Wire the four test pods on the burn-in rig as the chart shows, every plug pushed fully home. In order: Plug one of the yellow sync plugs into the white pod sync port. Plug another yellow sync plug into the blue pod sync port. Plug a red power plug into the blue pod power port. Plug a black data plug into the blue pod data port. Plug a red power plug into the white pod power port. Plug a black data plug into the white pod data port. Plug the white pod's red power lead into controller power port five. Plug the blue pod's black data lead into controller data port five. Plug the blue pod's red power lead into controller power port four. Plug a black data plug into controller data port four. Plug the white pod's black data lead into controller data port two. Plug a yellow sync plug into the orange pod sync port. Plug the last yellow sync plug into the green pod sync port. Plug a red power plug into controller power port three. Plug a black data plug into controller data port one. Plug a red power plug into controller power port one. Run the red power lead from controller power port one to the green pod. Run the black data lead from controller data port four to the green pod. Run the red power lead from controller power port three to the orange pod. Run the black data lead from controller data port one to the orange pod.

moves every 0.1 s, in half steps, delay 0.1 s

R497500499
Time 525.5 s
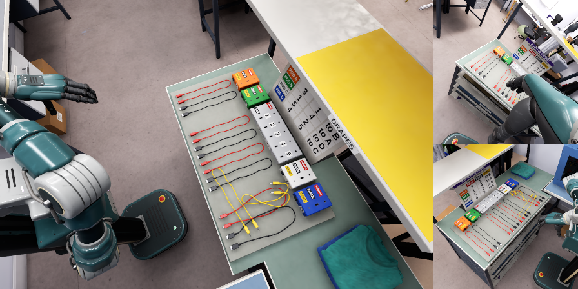C567 R387622336499600499587501549096t515488623i521606624m504606625r487607622l472604602e423597269

B504502498
B513505493
B527510485
B539515478
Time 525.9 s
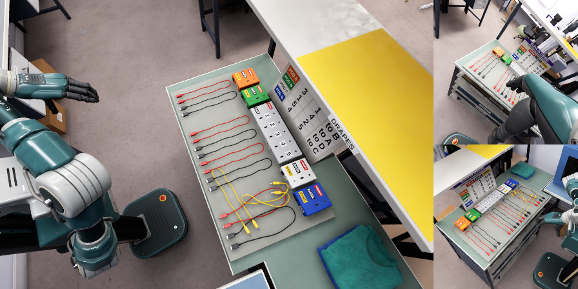C567 R389622338499600500588501548096t515488623i521606624m504606625r487607622l472604602e424597271

B548519474
B552520472
B552520472
B547518474
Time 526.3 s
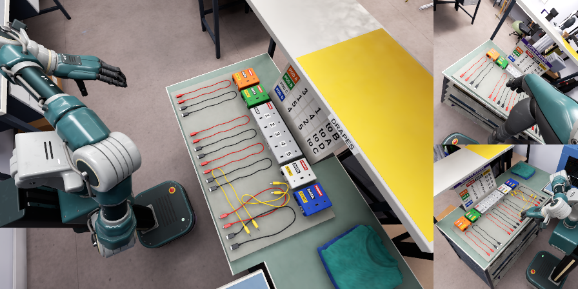C567 R410622353499600499591501541096t515488623i521606624m504606625r487607622l472604602e438597281

B538514479
B527510485
B513505492
hold
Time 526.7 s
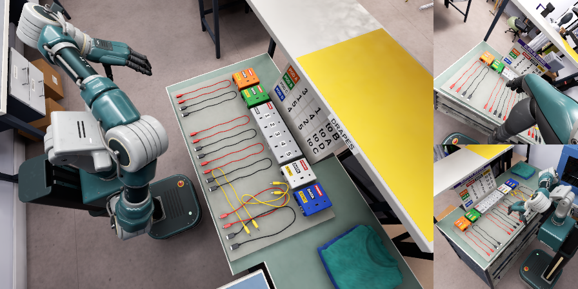C567 R426622363499600499593501536096t515488623i521606624m504606625r487607622l472604602e451597290

hold
hold
hold
hold
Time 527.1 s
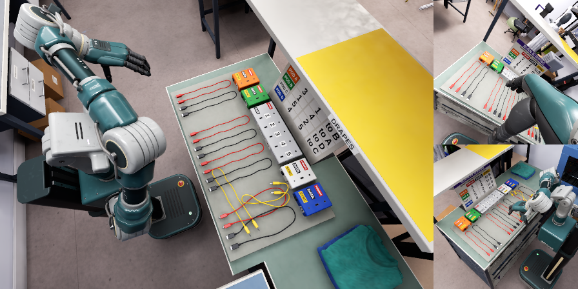C567 R424622361499600499593501536096t515488623i521606624m504606625r487607622l472604602e451597291

hold
hold
hold
R497498499
R497492499e500492500
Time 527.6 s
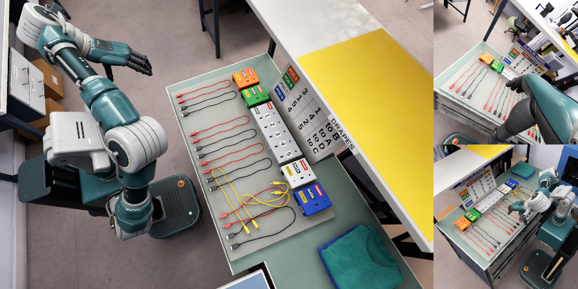C567 R425622362499600499593501536096t515488623i521606624m504606625r487607622l472604602e451597291

R497480499e500478500
R497466499e500464500
R497454499e500458500
R497444499e496454500
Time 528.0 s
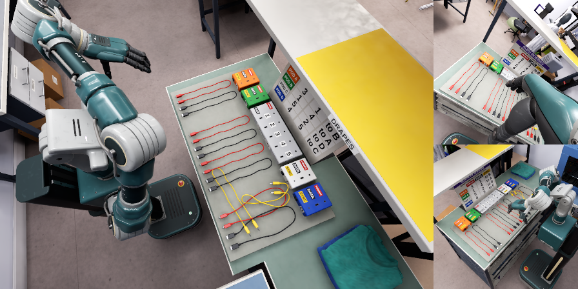C567 R425618362499600499593501536096t515488623i521606624m504606625r487607622l472604602e451593291

R497446499e496454500
R497454499e500456500
R497458499e500456500
R497458499e500456500
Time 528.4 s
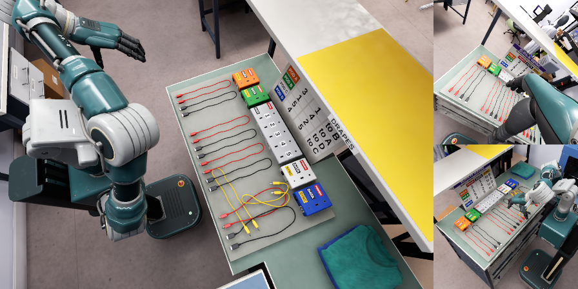C567 R425607362499600499593501536096t515488623i521606624m504606625r487607622l472604602e451584291

R496456497e500456500
R496456497e500456500
R497458499e500456500
R497456499e500456500
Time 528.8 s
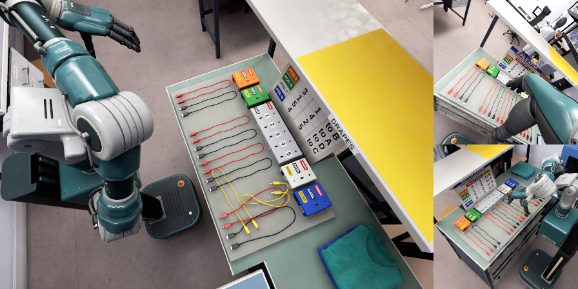C567 R425598362499600499593501536096t515488623i521606624m504606625r487607622l472604602e451575291

R497456499e500456500
R497456499e500456500
R497456499e500456500
R497460499e503458501
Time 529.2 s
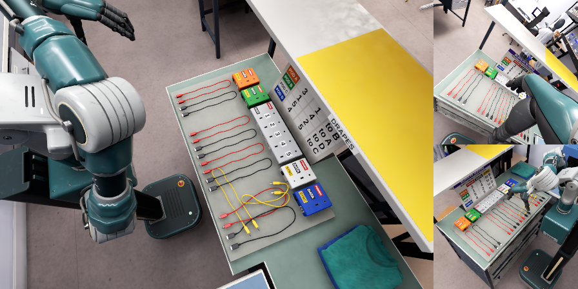C567 R425589362499600499593501536096t515488623i521606624m504606625r487607622l472604602e451565291

R497470499e507460501
R497486499e504476500
hold
hold
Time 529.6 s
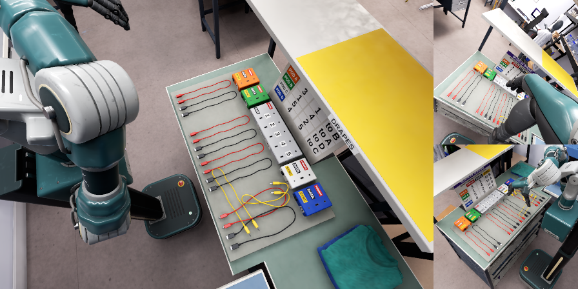C567 R425583362499600500593501536096t515488623i521606624m504606625r487607622l472604602e451558291

hold
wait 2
R499498498
R506496499499496503500
R520494498500492504500
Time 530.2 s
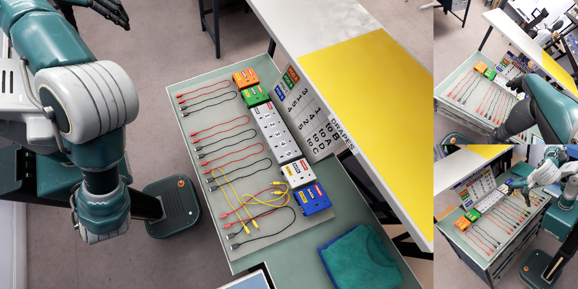C567 R425583362499600499593501536096t515488623i521606624m504606625r487607622l472604602e451558291

R535494497499486507500
R553492496499480510500e550512475
R569494497500474512500e561518466
R585496492502470512500e576528461
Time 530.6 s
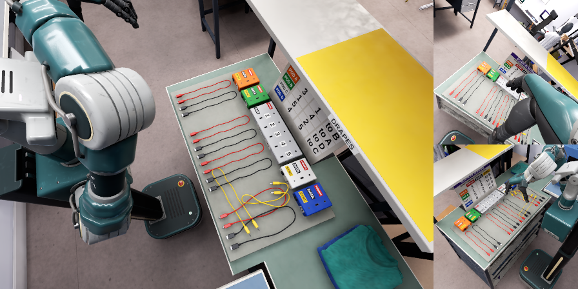C567 R432582362494600498589506544096t515488623i521606624m504606625r487607622l472604602e459560288

R600502491502466512500e587540455
R617510489504462511500e592550447
R630524484506460511500e596564438
R641538478508460507500e595576432
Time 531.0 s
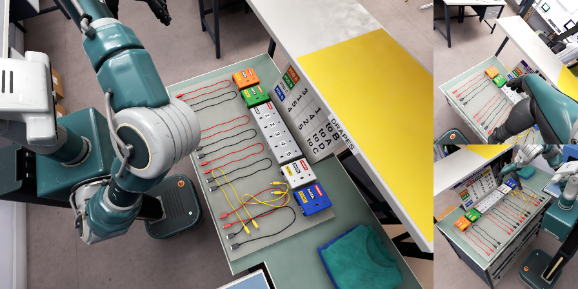C567 R453582361486599497575513565096t515488623i521606624m504606625r487607622l472604602e476568279

R651556472511460503500e593590424
R658574464513460500500e585600417
R660592456513462495500e574610410
R656610447513466491500e558616407
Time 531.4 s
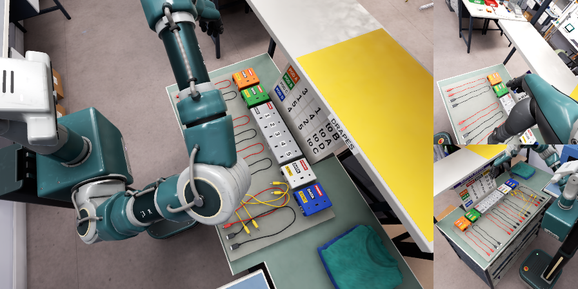C567 R484594355482598500553510584096t515488623i521606624m504606625r487607622l472604602e495585264

R646628438511468487500e543618404
R636640428509470484500e527620399
R622650420507474480500e511612398
R607656412505476479500e496604400
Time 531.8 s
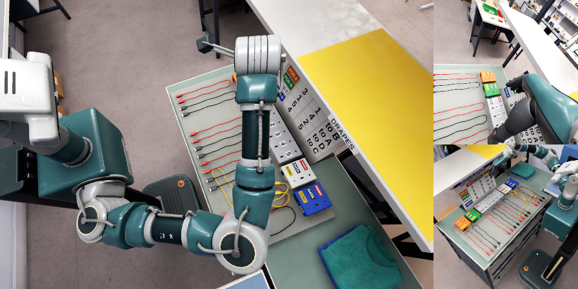C567 R516620342490599505532499595096t515488623i521606624m504606625r487607622l472604602e504609244

R591654407501478477500e483592407
R574650405498480476500e473582410
R555642404496482477500e466568416
R539628408495484478500
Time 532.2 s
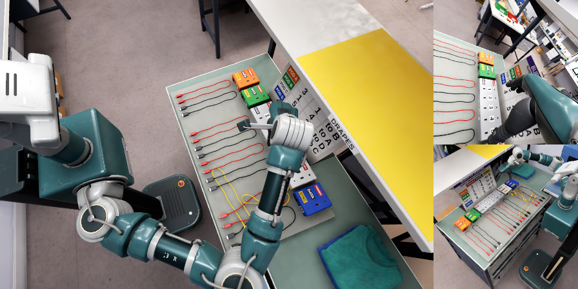C567 R537652323504600506516493599096t515488623i521606624m504606625r487607622l472604602e501629224

R526614413493486479500
R517598422492488481500
R511580432492490486500
R505562447493492488500
